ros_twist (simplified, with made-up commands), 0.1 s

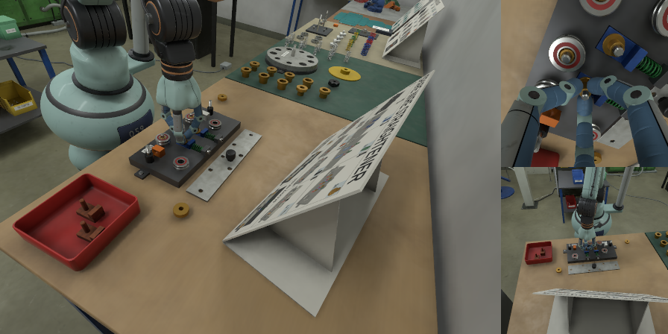R 319 -108 42, 0 0 -100, 100 1 0, 8, tips 0 -11 147, 11 6 146, -11 7 147. Base. Camera 650 -495 423, -26 68 -68, 88 45 12

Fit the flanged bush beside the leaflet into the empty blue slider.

twist: {linear: {x: 0.000, y: 0.000, z: 0.000}, angular: {x: 0.00, y: 0.00, z: 0.00}}
gripper: {position: 0.005}
thumb: {thumb_x: 0.000, thumb_y: -0.058, thumb_z: 0.021}
index: {index_x: 0.042, index_y: 0.024, index_z: 0.027}
middle: {middle_x: -0.060, middle_y: 0.050, middle_z: 0.037}
cmd_vel: {linear: {x: 0.000, y: 0.000}, angular: {z: 0.00}}
